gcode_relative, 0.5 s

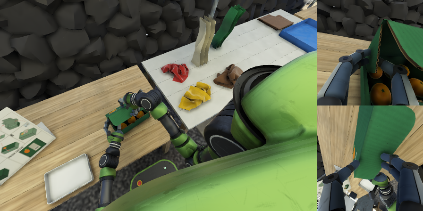R 482 -45 1010, 27 29 -92, -76 -52 -39, 49, tips 0 -34 145, 12 33 147, -12 33 147. L 506 78 924, 100 -3 -8, -2 -100 10, 0, tips 0 9 141, 12 -5 147, -12 -9 144. Base. Head -29 60. Camera 89 -31 1669, 43 -24 -87, -48 -88 0

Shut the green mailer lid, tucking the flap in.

T1 G91 G1 X-0.6 Y0.6 Z-7.4 A0.0 B0.0 C0.0 S51.0
T1 M100 (thumb) 0.0 -1.4 0.7
T2 G91 G1 X0.0 Y0.0 Z0.0 A0.0 B0.0 C0.0 S0.5
T2 M100 (thumb) 0.0 5.6 3.3
T2 M100 (index) 0.0 -9.4 5.8
T2 M100 (middle) 0.0 -1.3 1.1
